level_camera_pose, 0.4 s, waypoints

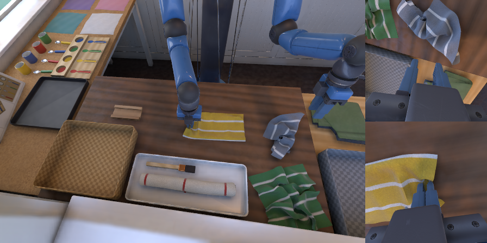R -12 705 379, 0 100 0, -99 0 12, 6. L 433 556 335, -2 98 -21, 11 21 97, 31. Base. Camera 1540, -6 87 49, 100 6 0
R497676345500600500401500512006 L608639334498598479511521597031 B500500500

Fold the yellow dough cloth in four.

R499677345500600500401500512007
